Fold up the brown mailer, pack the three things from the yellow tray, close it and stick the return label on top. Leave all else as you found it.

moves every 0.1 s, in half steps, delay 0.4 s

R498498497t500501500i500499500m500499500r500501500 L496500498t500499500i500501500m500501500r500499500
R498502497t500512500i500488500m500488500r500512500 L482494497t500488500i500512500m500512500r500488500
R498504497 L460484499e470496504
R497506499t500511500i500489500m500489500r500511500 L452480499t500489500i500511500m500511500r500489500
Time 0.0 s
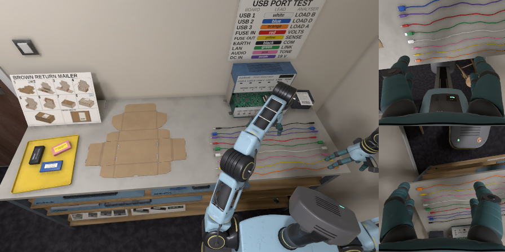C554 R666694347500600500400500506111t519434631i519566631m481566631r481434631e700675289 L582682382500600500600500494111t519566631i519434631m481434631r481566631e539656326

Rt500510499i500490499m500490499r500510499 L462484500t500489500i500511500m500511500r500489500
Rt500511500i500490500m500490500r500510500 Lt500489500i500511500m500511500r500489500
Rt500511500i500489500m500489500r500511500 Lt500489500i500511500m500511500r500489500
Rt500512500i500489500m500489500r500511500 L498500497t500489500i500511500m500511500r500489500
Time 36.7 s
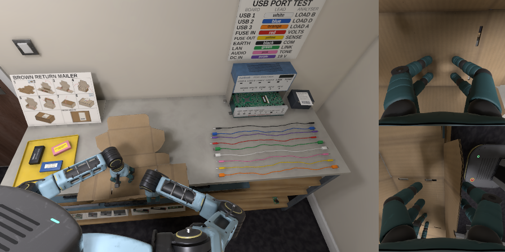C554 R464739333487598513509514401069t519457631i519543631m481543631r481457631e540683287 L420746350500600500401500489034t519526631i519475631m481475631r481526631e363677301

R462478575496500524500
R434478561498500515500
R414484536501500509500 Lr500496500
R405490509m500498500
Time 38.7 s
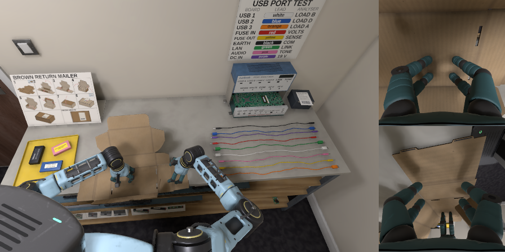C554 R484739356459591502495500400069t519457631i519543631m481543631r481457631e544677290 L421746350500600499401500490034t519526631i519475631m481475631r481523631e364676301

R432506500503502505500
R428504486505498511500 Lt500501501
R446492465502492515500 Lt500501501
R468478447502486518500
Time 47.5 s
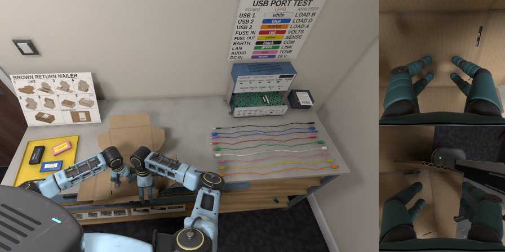C554 R453739331504594465510465407070t519457631i519544631m481545631r481457631e515675313 L421746350500600499401500490034t518525631i519475631m481476631r481525631e364677301

Rt500498500i500498500m500496501 Lm500496501
Rt500496500i500498500r500497500
Ri500498500r500496500 Lm500495501
Rt500494500r500495500 Lt500500501i500502500
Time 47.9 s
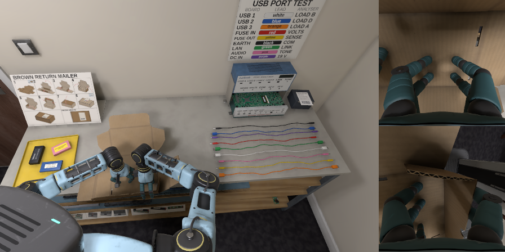C554 R452742336504594466510466407069t519459631i519544631m481545631r481459631e512675313 L421746350500600500401500490034t518525631i519475631m481476631r481525631e364676301

Rr500494500 L495520496
Rt499493500r500493501 L495500496m500495500
Rt499492500i500501500r500493501 L495470496500498500500i500503499
Rt499491501r500492501 L496428498
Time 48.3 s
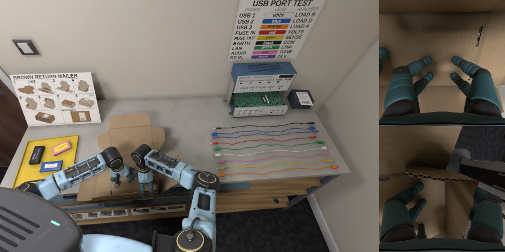C554 R452743336504595468510468406066t519461631i519543631m481543631r481460630e513675313 L421746350500600500401500490034t518525631i519475632m481476632r481525631e364677301

Rm500498500r500491501 L497384502t500500499i500500499m500501500r500501500
Rt500490501r500490501 L486372492502516499500i500498500m500503500r500498499
Rt500489500r500489500 L466380479505544497500r500497499
Rr500489500 L445412464507578496500
Rt500489499r500488499 L427446451507602493500
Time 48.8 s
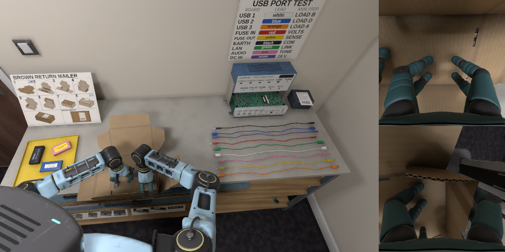C554 R452743336503595468510468406066t518461631i519543631m481543631r481461631e513676313 L420742350500600500401500489032t518525632i519477631m481472632r481528632e362676301

Rt500488499 L419472444509616492500
Rr500487499 L417484441511622491500
Rt500488499m500500499 L416488439511626491500
Rt500487499r500487499 L416490439511626491500e405450422
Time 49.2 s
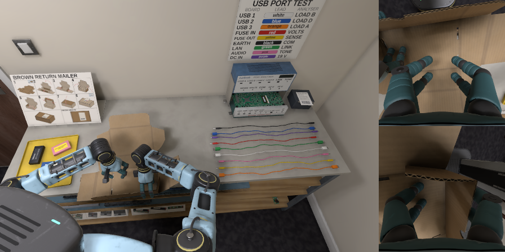C554 R452743336504595468510468406067t518460632i519543631m481542631r481460632e513675313 L415722346503600503401502514033t518525631i519476631m481474632r481526632e349669300

Rr500486499 L418500435513620490500
Rm500501500 L420512432514612484500
L435530432514584477500
Rt500487499r500486499 L455546438511552472500
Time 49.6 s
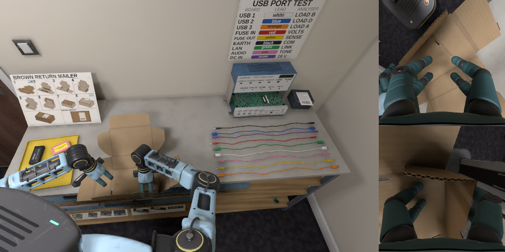C554 R452743336504595468510468406068t519459631i519543631m481542631r481459631e513675313 L402719337511599505431504572033t518525631i519475631m481474632r481526631e332663289

L477560458507522477500
Rm500500501 L493570481
L504584502
Rt500497500i500497500m500496500r500498500 L509594518499500498500
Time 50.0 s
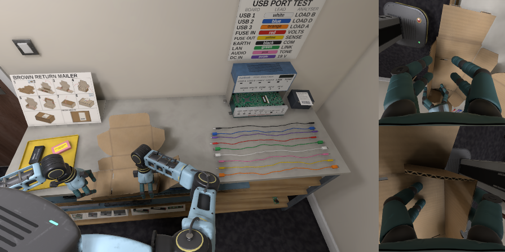C554 R452743336504595468509468406069t519458631i519543631m481543631r481458631e513675313 L391720328520598504477501597033t518525631i519475631m481474632r481526631e322657277

Rt500506501i500490500m500489500r500509501 L509580537500500496500
Rt500512500i500482499m500481498r500518499 L502550560501500490500
Rt500513500i500482498m500481498r500520499 L507520576502500485500
Ri500488499m500487499r500515499 L518502583505498481500
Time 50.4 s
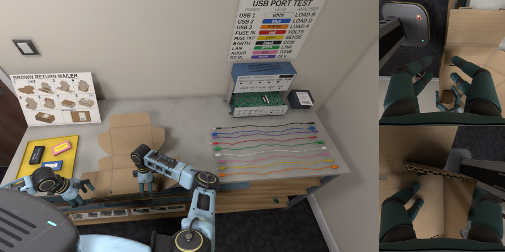C554 R452742336504595469510468406073t519454631i519543631m481544631r481454631e513675313 L389732323531595504487500599033t518525631i519475631m481474632r481526631e320659271

Rt500510500 L538496573504498483500
Rt500506500i500496500 L558494563m500502499
Rt500505500 L574496544
L585498523502500499500m500503499
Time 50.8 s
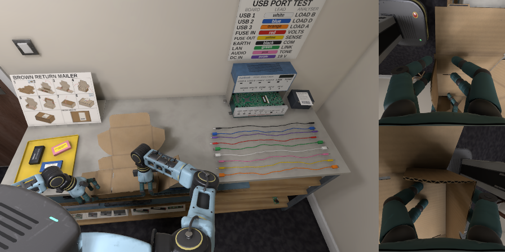C554 R452743337504595468510468406049t519464630i519528630m481529630r481470630e513675313 L390741332536593503488501599033t518525631i519475631m481474632r481526631e325664276

L583500501e534516536
L573500486
Rt500500501m500500501r500500501 L552500482
Ri500499501m500501501r500499501 L531500486
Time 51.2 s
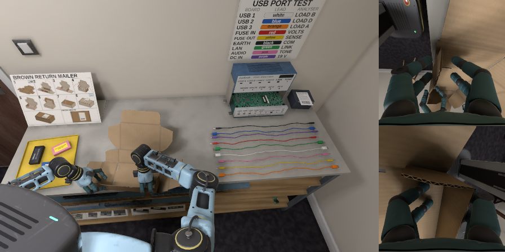C554 R452744337504594467510467406038t519471630i519525630m481524630r481474630e512676313 L397740341542591504487501599033t518525631i519475631m481474631r481526631e329667281

L495498491500496500500
Ri500499500 L461498494500494500500m500499500
Rt500499500i500499500 L422496496500488500500
L389496495500484500500
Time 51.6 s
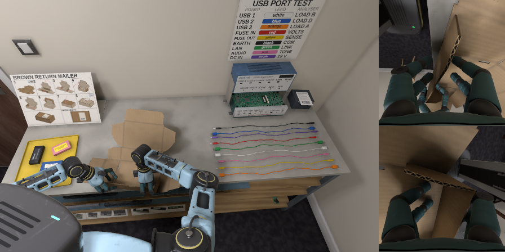C554 R452744336504594467510467406036t519473630i519525630m481523630r481474630e512676313 L409740341542591505487501599033t518525631i519475631m481475631r481526631e334669286

L367494497500480500500
L354494498500478500500
L370496521499480506500
Ri500499500 L398502556495482515500
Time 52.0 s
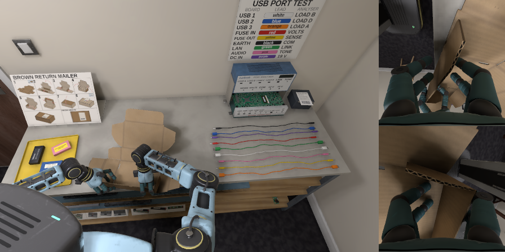C554 R452744337504594467510467406037t519473631i519526631m481524631r481474631e512676313 L405740340542591506484500599033t518525631i519475631m481475631r481526631e331668283

L437508593492484521500
Rr500499500 L470512615491486527500
Rm500501500 L489510612491488527500
L498508595492492526500
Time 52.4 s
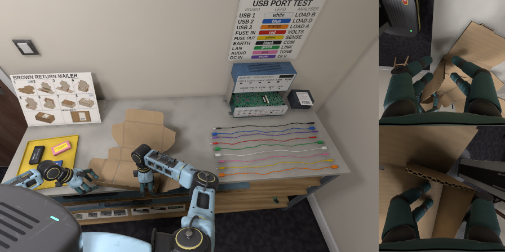C554 R452744336504594467510467406037t519472630i519526631m481524631r481474631e513676313 L381739341540591511472500596033t518525631i519475631m481475631r481526631e323662274

L500504566495494519500
L503502536
hold
hold
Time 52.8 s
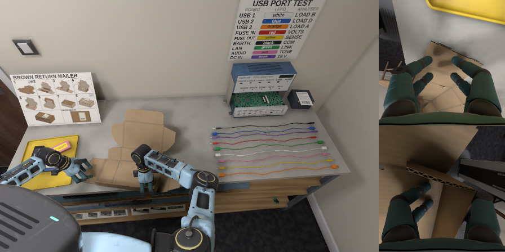C554 R452744336504594467510466406037t519473630i519527631m481524631r481475631e512676313 L374741358528596509465502594033t518525631i519475631m481475631r481526631e333665288

hold
hold
hold
hold
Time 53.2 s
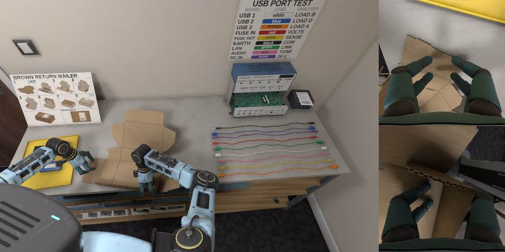C554 R452744336504594467510467406037t519473630i519527631m481525631r481475631e512676313 L374742365522597507463501593033t518525631i519475631m481475631r481526631e337666292

L503498501
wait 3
Rt500499501 L507496515505476497500e501496506
Ri500499500 L513490532509450495500
Ri500500499m500501500 L518486552513424490500
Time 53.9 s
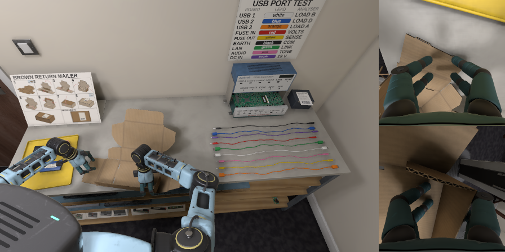C554 R452744336504594467510466406037t519473630i519527631m481525631r481475631e512676313 L374742365521597508463501593033t518525631i519475631m481475631r481526631e337666292

Rt500500501i500501500m500502500 L521480565516408488500
L522480571518398487500
Rr500498501 L522480571518394487500
L521484569518398487500
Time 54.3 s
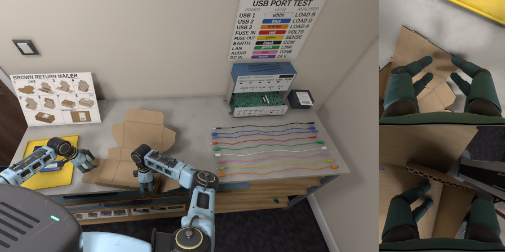C554 R452744336504594467510467406037t519473631i519527631m481525631r481474631e512676313 L376741369521597515445499584033t518525631i519475631m481475631r481526631e337665293

Rt500499501i500499500 L523490564517406490500
Rr500497500 L517508546512432493500
Rt500498500 L512524528510460496500
L505536511
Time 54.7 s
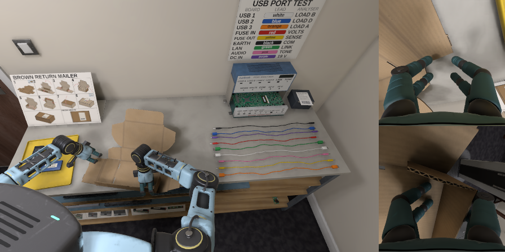C554 R452744337504594467510467406038t519474631i519528631m481527631r481474631e513676313 L379738381514593533409499541033t518525631i519475631m481475631r481526631e341667295

Ri500498499 L502538499503494501500
Rr500497501 L500528488
Rt500498501 L498516478
R503504493 L495506468500498500500
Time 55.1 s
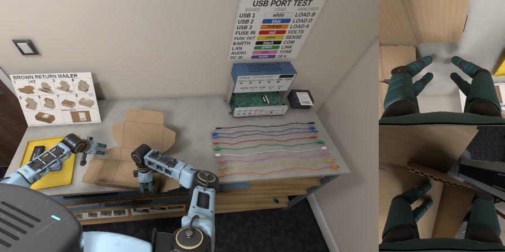C554 R452744337504594467510467406038t519474631i519528631m481527631r481474631e513676313 L380740387506591541401500513033t518525631i519475631m481475631r481526631e346669297

R502504492i500499500 L489502462500494500500
R503504489t500498501r500497501 L486500455500488500500
R503504486 L484500447500486500500
R504504483 L481500439500482500500
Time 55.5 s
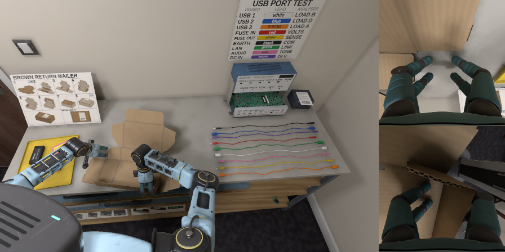C554 R452744336504594467510467406038t519473631i519527631m481527631r481473631e513676313 L380744385505591542401500512033t518525631i519475631m481475631r481526631e346672296

R503504482 L481500434500482500500
R503506482 L481500434500482500500
R503506482 L484500435500482500500i500499500e466492464
R503506482 L486500443498484501500
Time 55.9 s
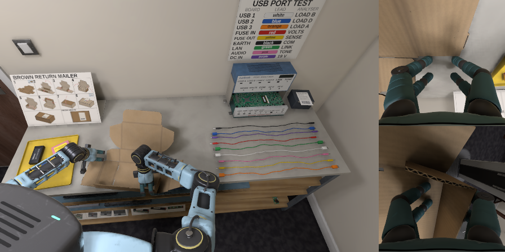C554 R452744335504594467510467406038t519472631i519527631m481527631r481473631e513676313 L377744378502591542400500505033t518525631i519476631m481475631r481526631e340672291

L490500452497488499500
R503506489 L495500468497492499500
Ri500500501 L498496482
L500480493497498499500i500499501
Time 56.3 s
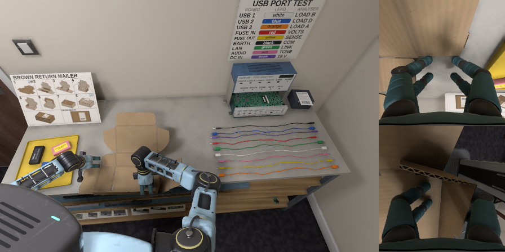C554 R452744334504594467510467406038t519472631i519527631m481527631r481473631e514676312 L375744369498590543400500496033t518525631i519476631m481475631r481526631e335672285

L503458493493500500500
Rt500499500 L509432476476500499500
Rt500500501 L520414452457500496500
Rt500500501 L531402432440500494500i500501499
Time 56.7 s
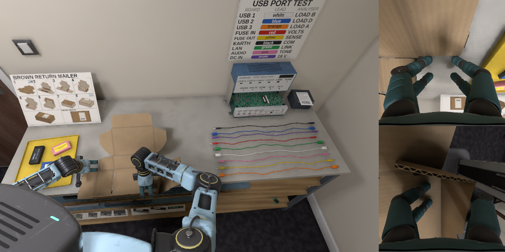C554 R452744333504594467510467406038t519472631i519527631m481527631r481473631e515676312 L373744364497591542400500491033t518525631i519475631m481475631r481526631e332670282

Rt500500501i500500499 L547400424435502493500
R503506493t499500500 L582420438446502496500
Rt500500499 L619446460463502497500
L647472483
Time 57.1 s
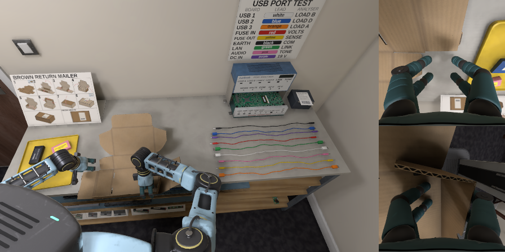C554 R452744333504594467510467406039t519472631i519527632m481527631r481473631e515676312 L375733358498597525400500490034t518525631i519474632m481475631r481526631e331666284

L661486495490500499500
L665496502
L659506503e611516563
Rt500500501 L626536502
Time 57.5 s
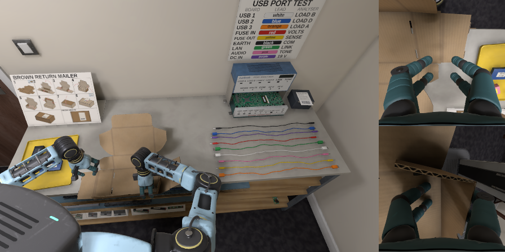C554 R452744333504594467510467406038t518473631i519527631m481527631r481472631e515676312 L387723350500600503400500491033t518525631i519475631m481475631r481526631e334665290

L584568500
L544596499
L518606498
Ri500499500r500498501 L505596497
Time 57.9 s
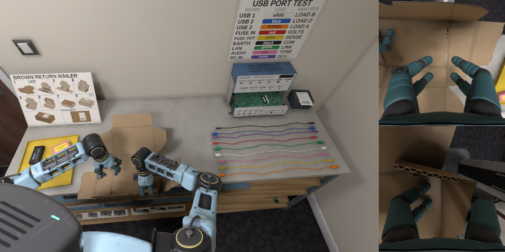C554 R453744333503594467510467406039t519473631i519528631m481527631r481472631e515676312 L415723350500600499400500491033t518525631i519475631m481475631r481526631e355669303

L501580497
L499562498
L499550498
L499532498
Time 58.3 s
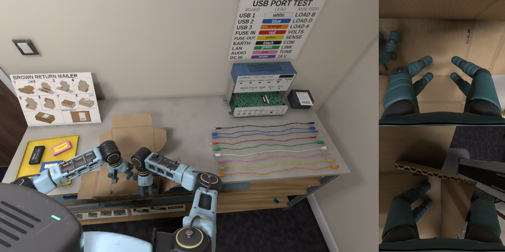C554 R452744333504594467510467406038t519473631i519527631m481527631r481472631e515676312 L421739350500600499400500491033t518525631i519475631m481475631r481526631e362674303

Rr500499501
Ri500500501 L498518497
Li500499501
Lm500500501
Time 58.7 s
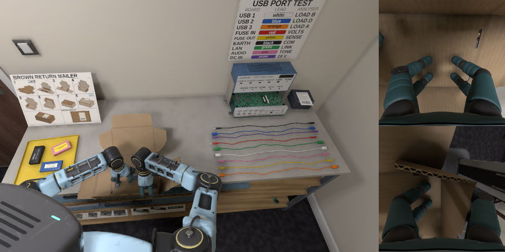C554 R453744333503594467510467406038t519473631i519527631m481527631r481472631e515676312 L421746350500600500400500491033t518525631i519475631m481475631r481525631e364676302

Rr500500501
R501498497t500487500i500512500m500513500r500488501 Lr500499501
R501484497t500480499i500519499m500520500r500481500
R502478503t500478498i500521498m500517499r500478499
R503480512497502499500t500482498i500510499m500508500r500480498
R502488518t500497500i500501500r500495499 Lt501499501i500498501
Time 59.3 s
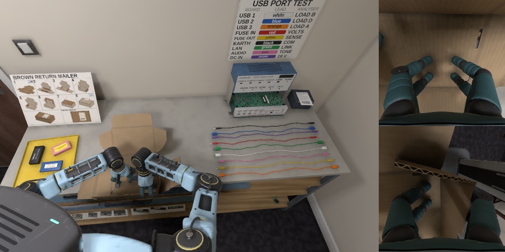C554 R453744332503594467510467406039t519473631i519528632m481527631r481472631e515676312 L421746350500600500400500491033t518525631i519476631m481475631r481526631e364676302

R501496521t500504501m500499500r500503500 Lr500498500
R501502521t500507501i500497500m500498500r500507500
R501508521
R502514518i500497500m500498500r500503500
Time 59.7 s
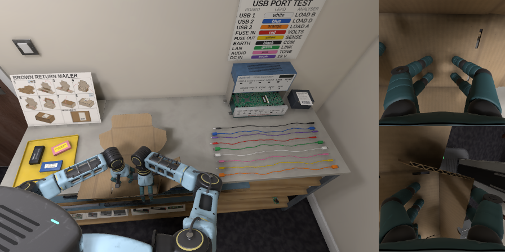C554 R453741333503594466509466406080t519450630i519546631m481545631r481451631e515675313 L421746350500600500400500491033t518525631i519476631m481475631r481526631e364676302

R500522512m500498500
R500522504m500497500 Li500498501
R501516502 Lt500500501
hold
